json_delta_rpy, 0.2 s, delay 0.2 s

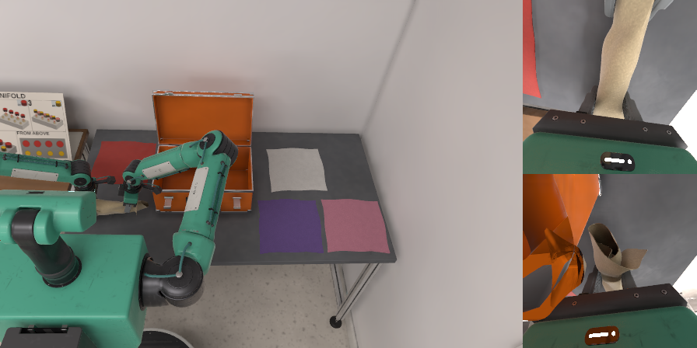R 543 35 58, -2 31 -95, -99 -11 -2, 33. L 532 158 54, -1 0 -100, -99 -10 1, 44. Base. Camera -331 -364 1329, 64 -8 -77, -3 -100 8

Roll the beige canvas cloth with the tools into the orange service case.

{"right": {"grip": 0.21}, "left": {"grip": 0.31}}
